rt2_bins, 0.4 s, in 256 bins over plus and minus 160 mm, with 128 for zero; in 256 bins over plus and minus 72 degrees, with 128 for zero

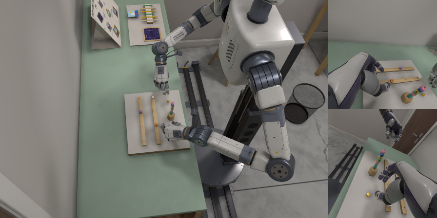R 350 -119 130, -16 23 -96, 23 95 19, 31, tips 15 24 124, 24 70 125, 6 70 125, -10 40 66, -22 39 60. L 381 132 192, 7 -74 -67, -100 -10 0, 20, tips 15 -22 124, 15 -71 126, 6 -43 74, -10 -41 66, -21 -39 59. Base. Camera 541 828 1388, -10 -55 -83, -99 14 3

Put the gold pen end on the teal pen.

0 123 131 113 119 119 152 171 128 128 128 128 128 128 128 128 128 128 128 128 128 128 128 128 128 128 128 128 128 202 128 128 128 128 128 128 128 128 128 128 128 128 128 128 128 128 128 128
